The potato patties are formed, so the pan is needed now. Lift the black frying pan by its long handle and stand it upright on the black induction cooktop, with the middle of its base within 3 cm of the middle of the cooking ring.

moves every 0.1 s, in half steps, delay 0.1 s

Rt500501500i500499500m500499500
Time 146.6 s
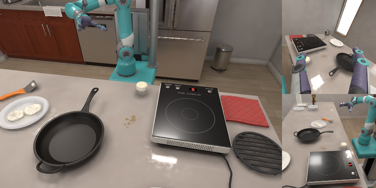C539 R441571456558514420425471441106t500437622i510562623m490562623e471552514

R499500498502502499500t500509500i500491500m500491500
R499500496504502501500t500512500i500488500m500488500
R499500490509504504500t500511499i500489499m500489499
R500500484516508504500t500508499i500490499m500490499
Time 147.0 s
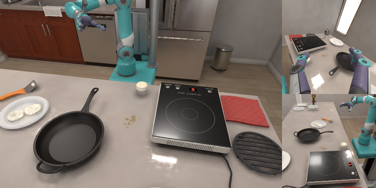C539 R440571455556517419424472441088t500448623i510551623m490551623e472552514

R501498479522514504500t500506500i500489500m500489500
R499500473526518505500t500506500i500490500m500490500
R500500469529520507500t500506500i500495500m500495500
R499500467529520507500t500507500i500496500m500496500
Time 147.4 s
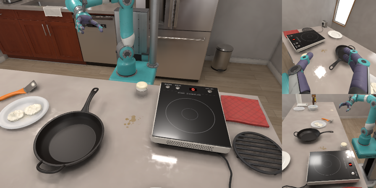C539 R440571450548532418419479445071t500455622i510540623m490540623e476552516

R499502465528522505500t500500501i500496500m500496500
R497504466530524502500t500513500i500485499m500485499
R498504463530524502500t500503500i500499500m500499500
R498504461527524501500t500504499i500499500m500499500
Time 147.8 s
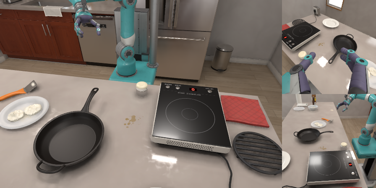C539 R439572443533552421412488455054t500463623i510531623m490531623e478553518

R498506461525526499500t500497499i500506500m500506500
R497510459525528499500i500504500m500504500
R496510455525528499500
R496512454522528498500
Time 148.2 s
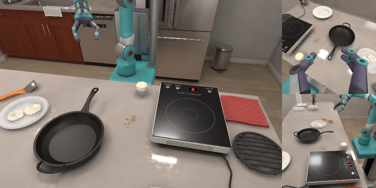C539 R439574434518567428404495471060t500462622i510536623m490536623e476552518

R497514451520530497500
R498516449518532497500
R497520445516534498500
R497524443512534497500
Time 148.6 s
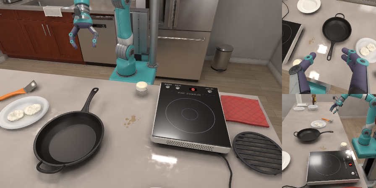C539 R438578423504577436400499493061t500461622i510537623m490537623e470552513

R496524447508530498500
R496522455506526498500
R497516468502520499500
R498512478500514500500
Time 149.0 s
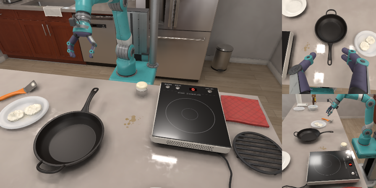C539 R437583412492581442401500514061t500461622i510537623m490537623e467553504

R499506490500508500500
hold
hold
hold
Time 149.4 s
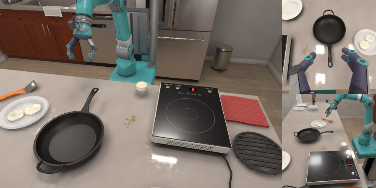C539 R436584410489581442402500519061t500461622i510537623m490537623e466553502

R500504500
R500514500e500514500
R500526500e500528500
R500538500e500538500
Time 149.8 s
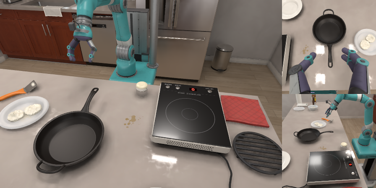C539 R436586410489581442402500519061t500461622i510537623m490537623e466554502

R500548500e501540502
R500550500e501542502
R500544500e500542500
R500542500e500542500
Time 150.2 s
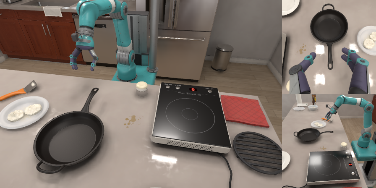C539 R436598410489581442402500519061t500461622i510537623m490537623e466565503

R500542500e500542500
R500542500e500542500
R500542500e500542500
R500540500e500542500
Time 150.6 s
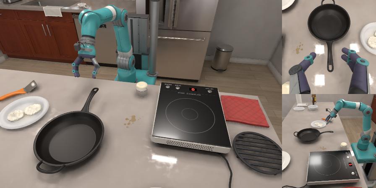C539 R436606410489581442402500519061t500461622i510537623m490537623e466572503

R500540500e500542500
R500540500e500542500
R500542500e500542500
R500542500e500542500
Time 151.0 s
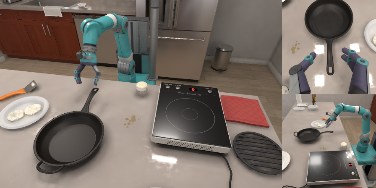C539 R436615410489581442402500519061t500461622i510537623m490537623e466581503

R500536500e499542498
R500524500e499538496
hold
hold
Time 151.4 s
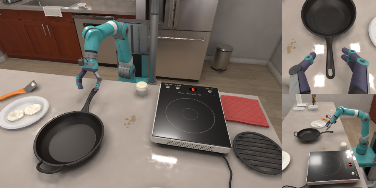C539 R437622410489581442402500519061t500461622i510537623m490537623e466590502

hold
hold
hold
R499510496t500508500i500492500m500492500
R498520494498500501500t500513500i500488500m500488500
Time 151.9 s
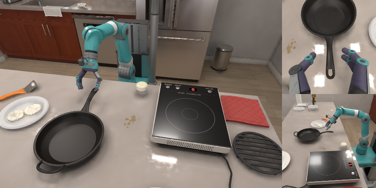C539 R436621410489581442402500519061t500461622i510537623m490537623e466591502

R497536488496500501500t500512500i500488500m500488500
R496550485496500501500t500503500i500497500m500497500
R494564479496500501500t500515496i500488497m500488497
R496568476t500503500i500498500m500498500
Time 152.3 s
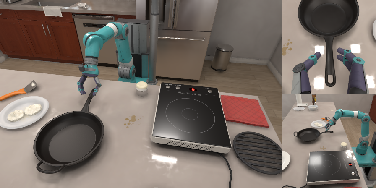C539 R436629408489580441402500519039t500473622i510526623m490526623e466591502

R496560478t500515496i500488497m500488497
R497550480t500498501i500501501m500501501
R496536485t500496502
R497522490
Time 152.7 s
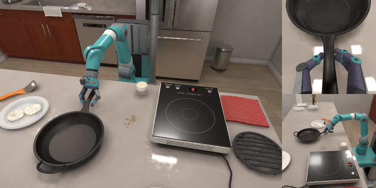C539 R435642403489579440402500518020t500484620i510518622m490518622e465592498

R499510496
hold
hold
hold
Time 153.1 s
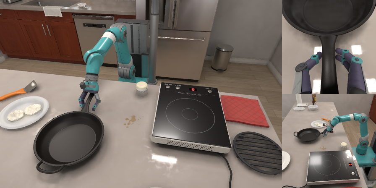C539 R435645401489579440402500518030t500477622i510522623m490522623e464592497

Rt500517499i500485500m500485500
Rt500529490i500477491m500477491
Rt500533480i500477490m500477490
Rt500530474i500479488m500479488
Rt500523476i500481486m500481486
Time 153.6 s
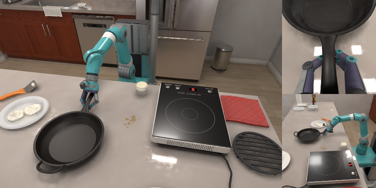C539 R435645401489579440402500518000t500500616i510504618m490504618e464592497

Ri500481485m500481485
Rt500513485i500484486m500484486
Ri500486486m500486486
Rt500511484i500487486m500487486
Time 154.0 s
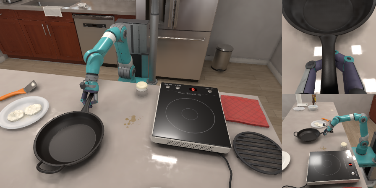C539 R435645401489579440402500518000t500512605i510494610m490494610e464592497

hold
Ri500487486m500487486
Rt500510485i500487486m500487486
R500500500498500501500
R500500500496500501500
R500498500492500502500t500510486
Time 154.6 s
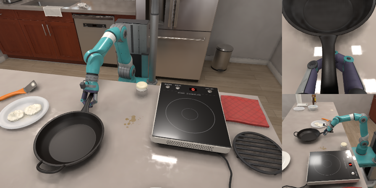C539 R435645401489578439402500519000t500513603i510493609m490493609e464592497

R499496498486500502500
R501494498478500504500
R501492498472500505500
R499486498468500505500i500488486m500488486
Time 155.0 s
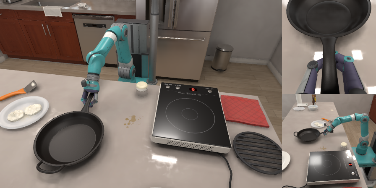C539 R435644401487570430402500518000t500514603i510493609m490493609e465591500

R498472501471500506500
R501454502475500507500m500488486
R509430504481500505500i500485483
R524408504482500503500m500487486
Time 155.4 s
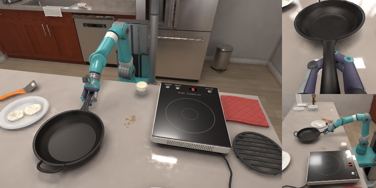C539 R434639401485559420402500518000t500514603i510494610m490494608e467590505

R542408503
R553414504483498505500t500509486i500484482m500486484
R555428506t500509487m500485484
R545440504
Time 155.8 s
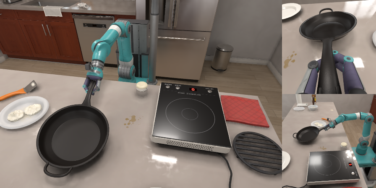C539 R441625402484560422402499520000t500514603i510494610m490494608e469590510

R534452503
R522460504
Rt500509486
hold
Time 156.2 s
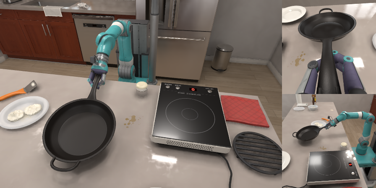C539 R447617403484559421402500519000t500514603i510493610m490493608e470590512

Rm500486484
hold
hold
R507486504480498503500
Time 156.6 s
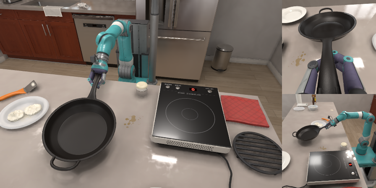C539 R446617403484559421402500519000t500514603i510493610m490493608e470590512

R516484504478496502500t500510487
R527482507476494502500
R539480512474490503500
R552480515470488504500
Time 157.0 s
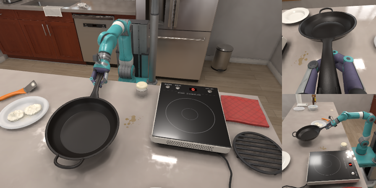C539 R451616404487557419401500516000t500514603i510494610m490493608e471590515

R565476518462484504500
R580474520460480505500
R589472523464478504500t500509486
R598480525469472502500
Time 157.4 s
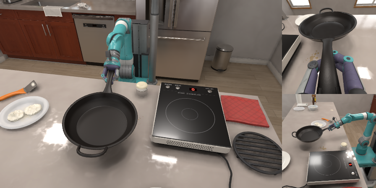C539 R464614407495547412400500506000t500514603i510494610m490493608e472590522

R602484526475470501500
R604488525479468499500
R604488525481466497500
R602488526481468497500
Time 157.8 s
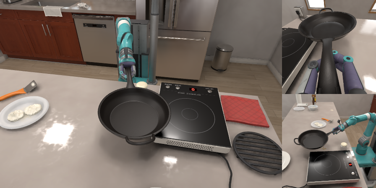C539 R485613412513544411401500485000t500514603i510493610m490493608e469591528

R604486525481468497500
R604484525480468495500
R601488527480468495500
R590500525481472493500
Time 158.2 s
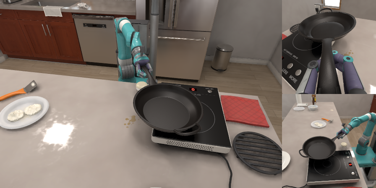C539 R506613417532544416407499464000t500514602i510493610m490493608e467591528

R577512523481478493500
R561520517481484493500
R543522513483490492500
R525518510
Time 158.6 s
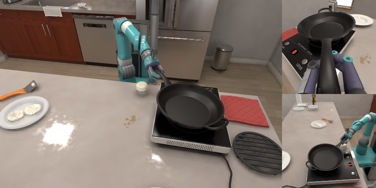C539 R521620420543545422413498451000t500514602i510492610m490493607e466590524

R512512507483498490500
R505508505t500510486
R503506503483500490500
R503504503482500488500t500509487
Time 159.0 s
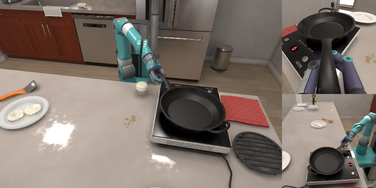C539 R522624421544544422413498451000t500514602i510493610m490493607e466590523

R505502505482500486500
hold
hold
R505490503485498492500t500509487
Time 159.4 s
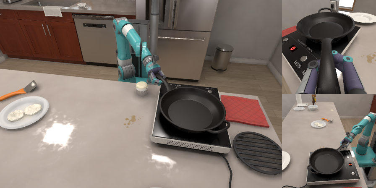C539 R522626421544542421413499451000t500514602i510493610m490493607e466590523

Re500502500
hold
hold
hold
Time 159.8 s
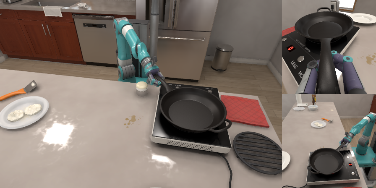C539 R520627419545540420413499450000t500514601i510492608m490492606e467590523

Ri500486484
R513486509504500499500t500498506i500504506m500502506
R505490505507500502500t500468521i500534515m500527515e499500498
R502496501507502504500t500459520i500542513m500531512
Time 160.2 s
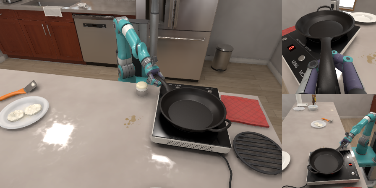C539 R521626420545543422413500450000t500514604i510493612m490494611e467589523

R498502501510500506500t500451517i500546508m500537509
R501500502514500506500t500453509i500538502m500538506
R501502504517500508500t500465501i500530499m500536502
R499500502517500510500t500469499i500523500m500532501
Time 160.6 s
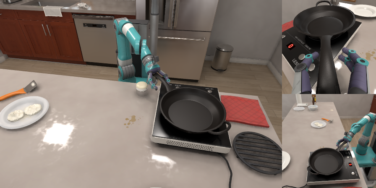C539 R520626420542553426413500451063t500461624i510542624m490535623e468590521

R498498501518500512500m500521500
R499496502518500512500i500509500m500512499
R497492505512500507500t500497499
R496484507507500504500i500501500m500501500
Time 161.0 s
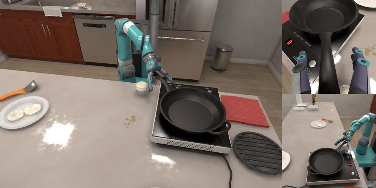C539 R520626421538565434413500450106t500436623i510563623m490562623e469590518

R491466513505500503500
R489452520507500504500
R485438527510500506500
R480430534512500507500
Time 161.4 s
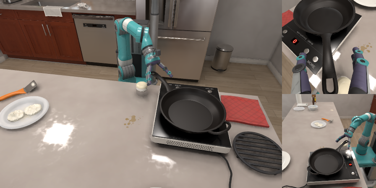C539 R518618424536570438413500450106t500436622i510563623m490563623e469590518

R475430544510500506500
R472434549507500504500
R473444545507500502500
R479458537505500503500
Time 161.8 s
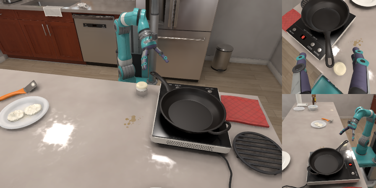C539 R512603434533575442413500450106t500436622i510563623m490562623e468590520

R486472525503500503500
R492482515502500501500
R495492505
hold
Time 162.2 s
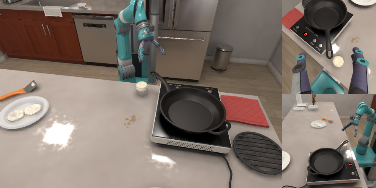C539 R509598439532576444413500451106t500436622i510563623m490562623e468590521

hold
hold
hold
hold
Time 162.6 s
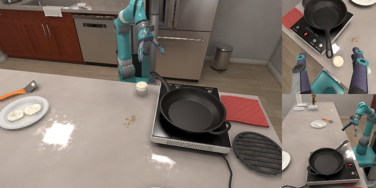C539 R509598439532576444413500451106t500436622i510563623m490562623e468590521

hold
hold
hold
hold
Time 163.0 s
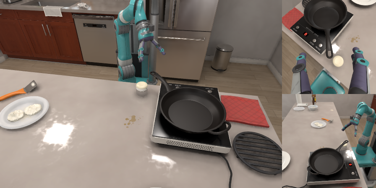C539 R509598439532576444413500451106t500436622i510563623m490562623e468590521

done
